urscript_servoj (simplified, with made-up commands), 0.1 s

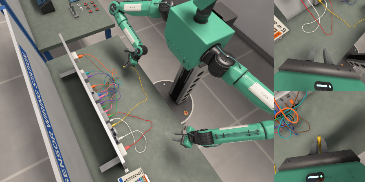R joints 64 53 -114 138 13 -92 122, 390 -254 111, 53 -23 -82, -39 -92 0, 12. L joints 89 101 -118 125 97 -36 -40, 396 415 184, 37 -45 -81, -78 -63 0, 28. Torso joints 715. Base. Camera 754 497 1216, -26 -40 -88, -87 49 3
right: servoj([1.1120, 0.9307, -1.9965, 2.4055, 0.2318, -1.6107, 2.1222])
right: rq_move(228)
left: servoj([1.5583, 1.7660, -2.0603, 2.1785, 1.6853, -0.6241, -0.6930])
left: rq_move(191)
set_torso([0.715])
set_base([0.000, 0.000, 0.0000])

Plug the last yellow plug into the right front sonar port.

right: servoj([1.1074, 0.7574, -1.9931, 2.4230, 0.2547, -1.7258, 2.1490])
right: rq_move(255)
left: servoj([1.5587, 1.7679, -2.0592, 2.1797, 1.6860, -0.6257, -0.6938])
set_base([0.000, 0.000, -0.0002])
